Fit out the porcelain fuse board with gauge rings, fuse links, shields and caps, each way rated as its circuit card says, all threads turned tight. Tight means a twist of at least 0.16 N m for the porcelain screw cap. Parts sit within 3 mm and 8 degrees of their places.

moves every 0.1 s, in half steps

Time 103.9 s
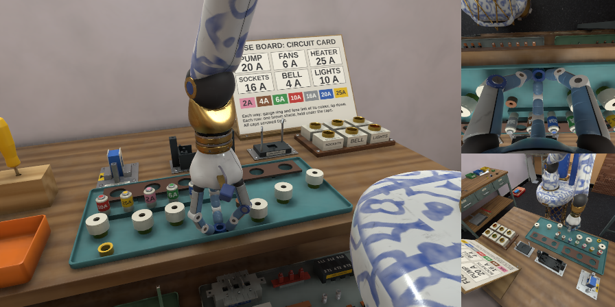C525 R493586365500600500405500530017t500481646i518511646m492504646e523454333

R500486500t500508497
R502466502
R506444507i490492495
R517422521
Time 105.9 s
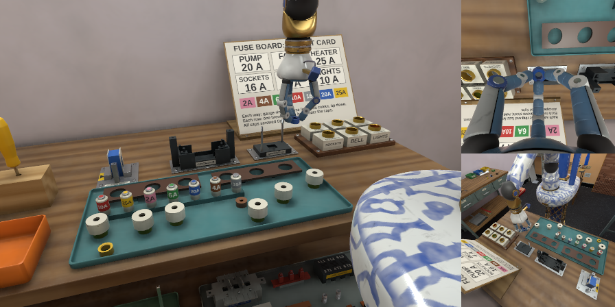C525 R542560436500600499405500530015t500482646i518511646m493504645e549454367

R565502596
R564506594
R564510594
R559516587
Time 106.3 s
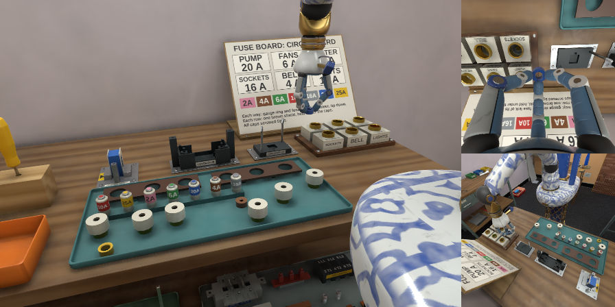C525 R555561456500600499405501530015t500482646i518511646m493504645e556466381

R550524575i486487492m509496495
R534528550
R516530525
R504520507
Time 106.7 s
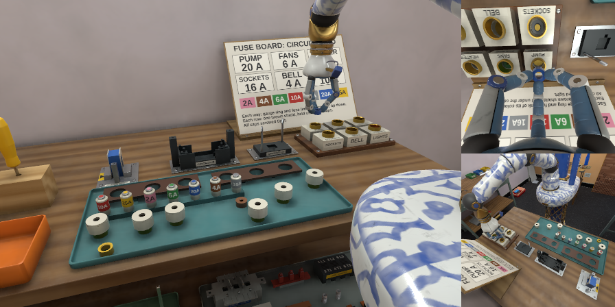C525 R563567467500600499405500530015t500482646i518510646m494504645e562478389

R500510502
R500504500
Rt501511495m508497496
hold
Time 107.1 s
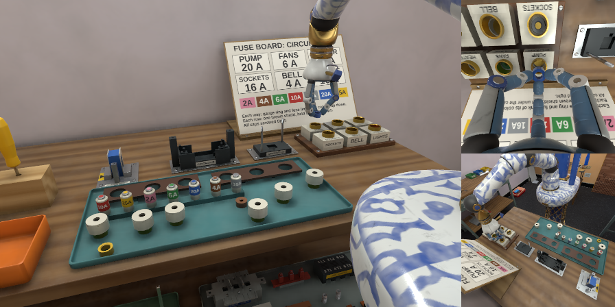C525 R563568467500600500405500530015t500482646i518510646m494505645e562478390

hold
hold
R498512500500502500500
R496524501
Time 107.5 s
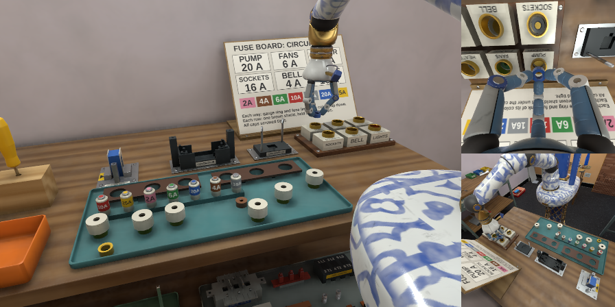C525 R563569467500600500405500530015t500482646i518510646m493505645e562479390

R496526501
R498522500
R500516500
R500512500
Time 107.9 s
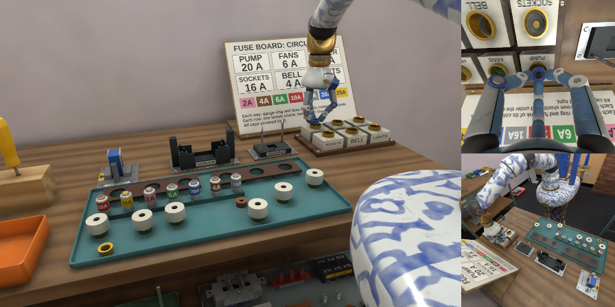C525 R562574467500600500405500531015t500482646i518510646m493505645e562481391

R500506500t501512495i485488491m507497497
hold
hold
hold
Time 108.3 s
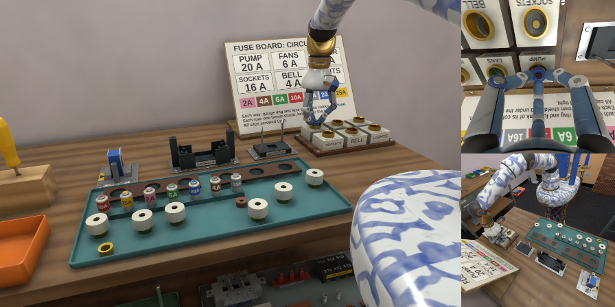C525 R562575467500600500405500531015t500482646i518511646m493505646e562482391

Rt500506497i492493496m504498498
Rt500499500i500499500m500500499
Ri501500500m499500500
Rt500499500i501501500m499501500
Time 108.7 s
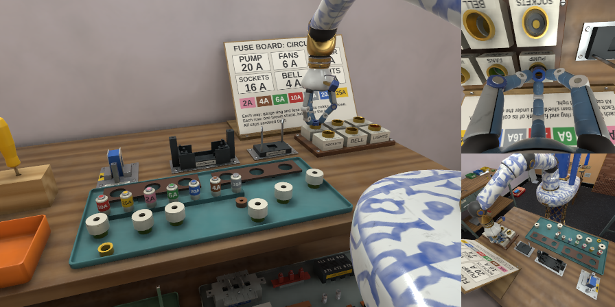C525 R562575467500600500405500531018t500480646i519511647m492505646e562482391

Rt500498500i502501500m498501500
Rt500497500m497502500
Rt500494500i505502500m491505501
Rt500496500i503501500m489506501
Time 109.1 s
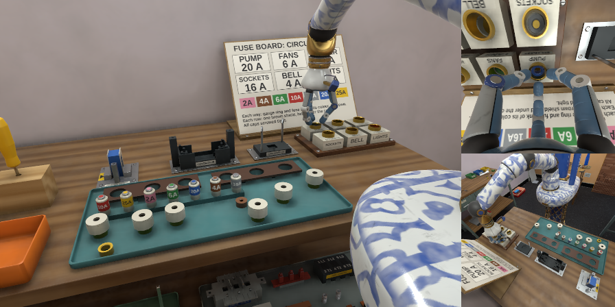C525 R562575467500600500405500531025t500477646i521512647m489507646e562482391

Rt500499500i501500500m490505501
Ri498499500
Rt500501500
hold
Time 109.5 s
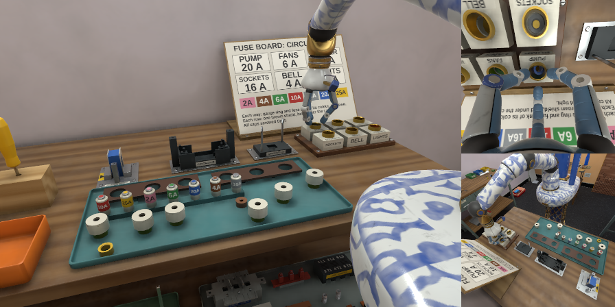C525 R562575467500600500405500531033t500476646i522512647m480512647e562482391

hold
R500476498
R494450493
R473436471500502500500e475448469
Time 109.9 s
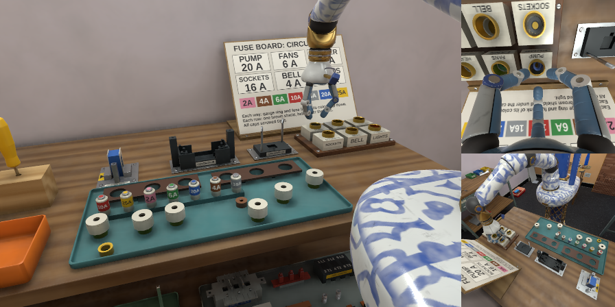C525 R561568466500600500405500531033t500476646i521512647m479512647e562479390

R447438446500504500500
R426454428500504500500
R420472420498504498500
R420490418498504498500
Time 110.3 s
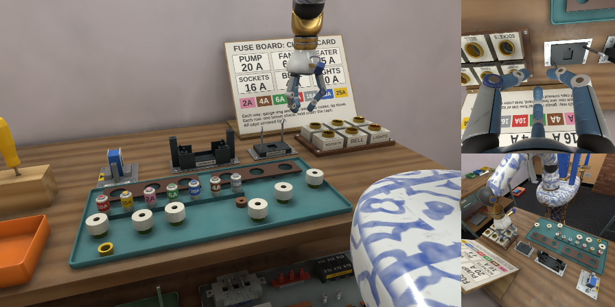C525 R546560452500600501406500534033t500476646i521512647m479512647e553464378

R416496417
R416498418498502500500
R418500418498504500500e459474444
R418500418498504498500
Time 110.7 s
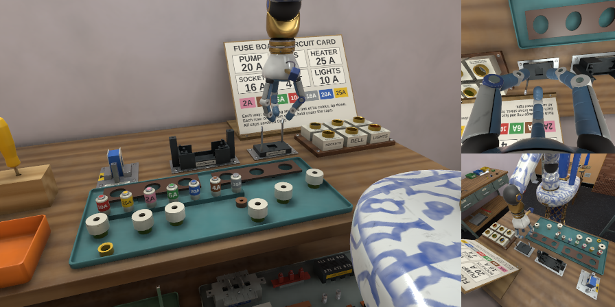C525 R529560435500600501407500536033t500476646i521512647m479512647e544457366

R418500416498504498500
R418500416
R418500418498504500500
R418500418
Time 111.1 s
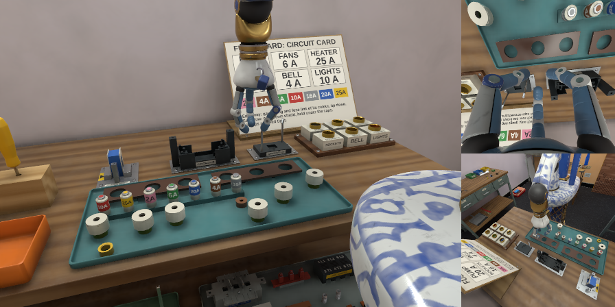C525 R513560420500600500408500538033t500476646i521512647m479512647e537453355

R418500418498504500500
R418500418e466498448
R418498420500504500500
R418500418
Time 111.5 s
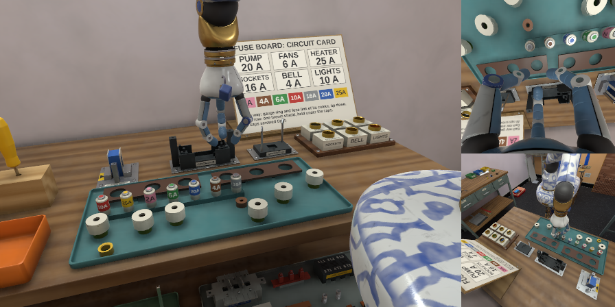C525 R494560401500600501409500541033t500476646i521512647m479512647e531452344

R418500418500504500500
R418500420
R418500420498504500500
R420500420
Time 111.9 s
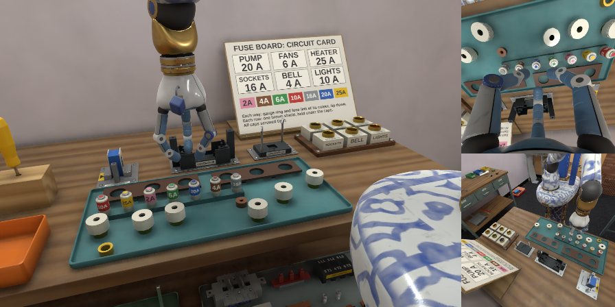C525 R476560384500600500410500544033t500476646i521512647m479512647e525453335

R420500418500504500500e469520456
R418504418e465526455
R418510418500502500500e464532459
R419518422498504500500e463538465
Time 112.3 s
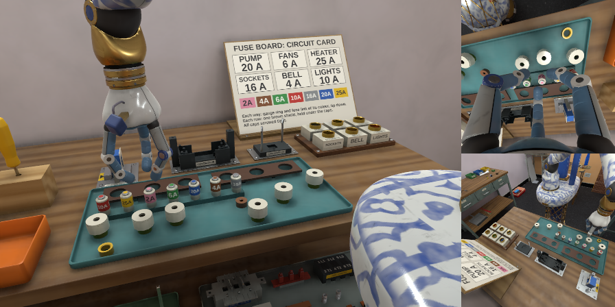C525 R459561367501600500411501545033t500476646i521512647m479512647e518458326

R424526425
R434542435500504502500
R448554450500506502500
R469552470
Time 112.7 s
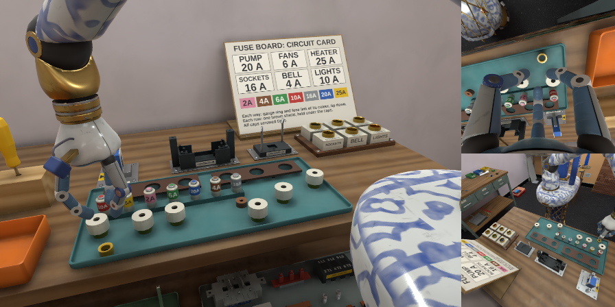C525 R446571355501600500412501548033t500476646i521512647m479512647e510469320

R487540489
R498524498
R500512500
R500504500
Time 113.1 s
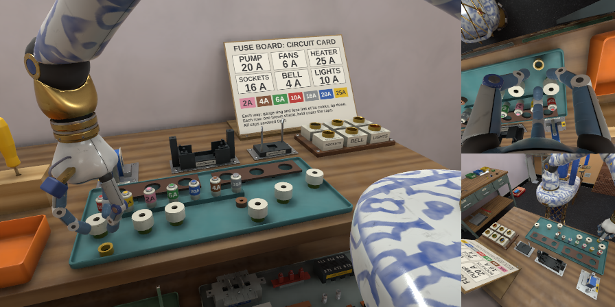C525 R445575354500600500413500549033t500476646i521512647m479512647e508473320

R502500502500502500500
hold
hold
R500500500
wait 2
R498518498
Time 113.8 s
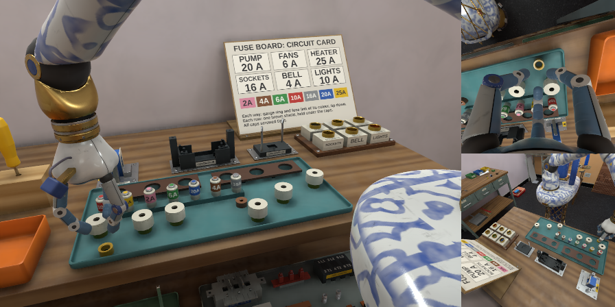C525 R445575354500600500413500549033t500476646i521512647m479512647e508473320

R496538499
R498546498
R500542498t500503500i497498500m503498500
R500532500t500505500i495497500m505497500
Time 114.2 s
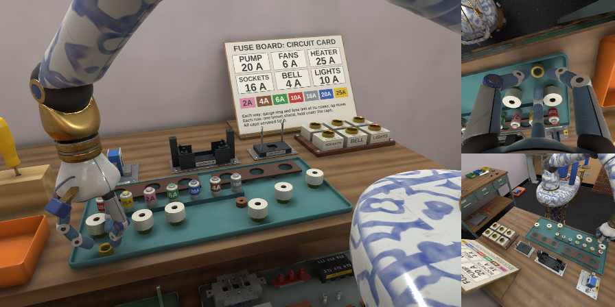C525 R445584354501600500413500549032t500476646i521512647m479512647e506478321

R500522500
Rt500505500i495497500m505497500
Rt500499500i499500500m505497500
Rt500499500m505497500
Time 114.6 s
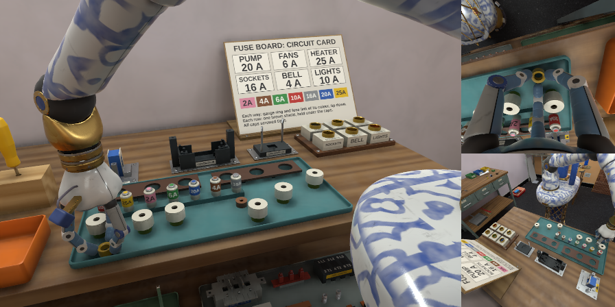C525 R445587354500600500413500549023t500480647i517511648m485508647e505479322

R500502500i500499499m505497500
Rm505497499
Rm506497499
Rt500503499i496497498m504498498
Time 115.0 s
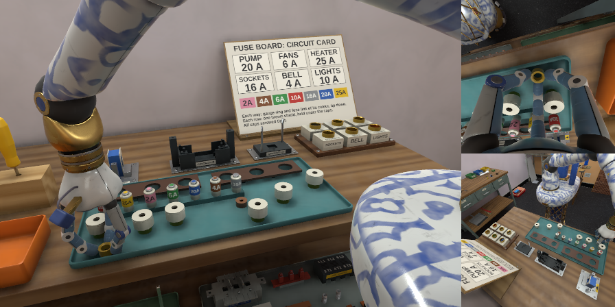C525 R445587354500600500413500549020t500478647i518510647m490506647e505479322

Rt500508497i491495496m507496496
Rt500512495i486492493m510494493
Rt500512495i485492493m512493492
Rt500509496i489493495m509494495
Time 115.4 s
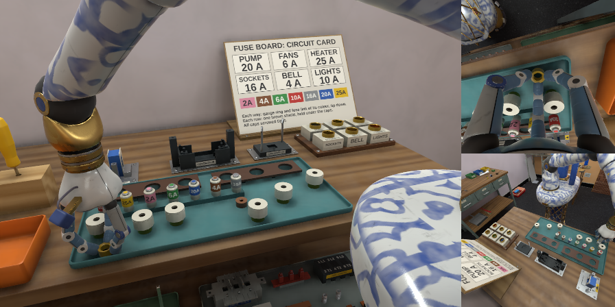C525 R445587354500600500413500549017t500480646i516510646m491505646e505479322

Ri490493495m508495495
hold
R500496500
R500492500
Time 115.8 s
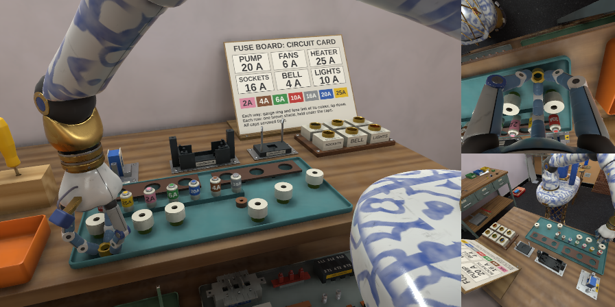C525 R445587354500600500413500549017t500480646i516510646m491505646e505479322

R500476502
R502454502
R514430509e521456493
R530414524e532440497
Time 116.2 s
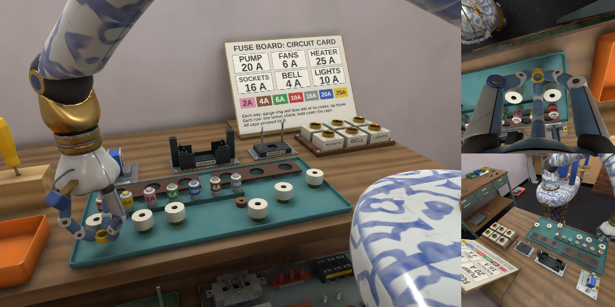C525 R445578354500600500413500549017t500480646i516510646m491505646e508473321

R550416540t500509496i490491495m509494495e540432505
R568428554t500511496i489490494m510493494
R578448564t500512495i487489493m512492493
R585466567i486489491m512492492
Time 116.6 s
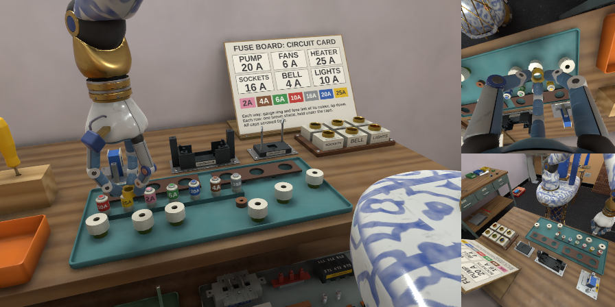C525 R458563364499600500413499549017t500480647i516509646m491505646e517460324

R588480570t500513494i486490492
R590488572m511492493
R590494574
R590498574500500500500e530480532
